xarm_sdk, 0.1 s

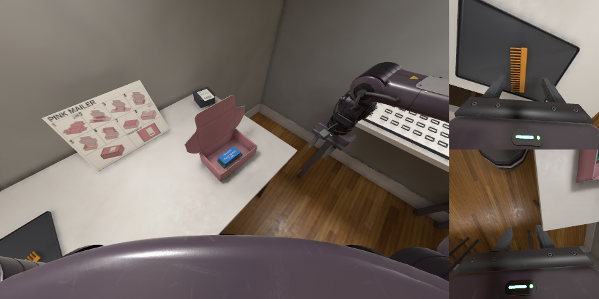R 467 -368 209, 0 0 -100, 80 61 0, 50. L 68 708 97, 0 -1 -100, -49 -87 1, 77. Base. Head 0 54. Camera 126 1 688, 58 0 -81, 0 -100 0
right.set_servo_cartesian([467.0, -367.7, 209.2, -179.8, -0.1, 127.3])
right.set_gripper_position(386)
left.set_servo_cartesian([67.8, 708.4, 96.5, 179.5, -0.3, -29.6])
left.set_gripper_position(596)
base.move(0.0, 0.0, 0.0)
head.move(0.0, 54.3)

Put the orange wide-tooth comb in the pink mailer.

right.set_servo_cartesian([467.1, -367.2, 209.4, -179.8, -0.1, 127.3])
left.set_servo_cartesian([45.6, 739.5, 95.2, 180.1, -0.1, -28.2])
